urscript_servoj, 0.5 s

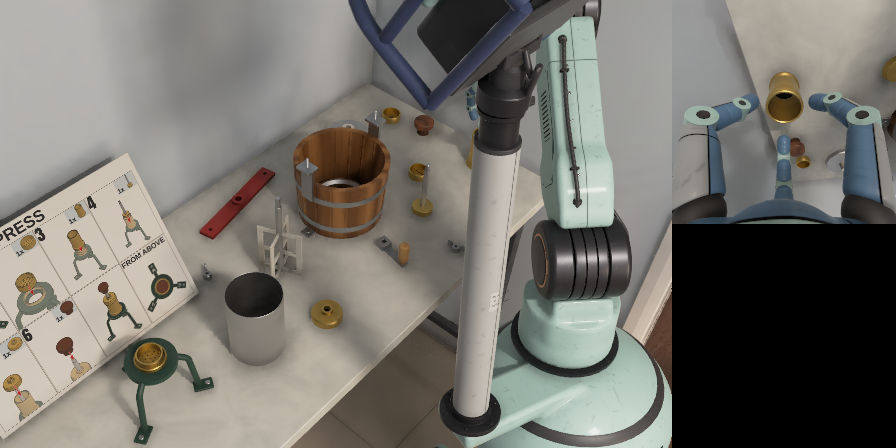R joints 24 37 87 4 49 -97, 500 -228 113, 0 0 -100, 33 94 0, 64, tips 0 -40 147, 35 20 146, -35 20 147. Torso joints 279. Base. Camera -568 685 1205, 62 -32 -72, -44 -90 2
servoj([0.4173, 0.6532, 1.5202, 0.0721, 0.8504, -1.6976])
rq_move(140)
set_thumb([0.000, -0.040, 0.147])
set_index([0.035, 0.020, 0.146])
set_middle([-0.035, 0.020, 0.147])
set_torso([0.279])
set_base([0.000, 0.000, 0.0000])

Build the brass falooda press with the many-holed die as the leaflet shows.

servoj([0.4132, 0.6692, 1.5139, 0.0679, 0.8358, -1.6916])
rq_move(141)
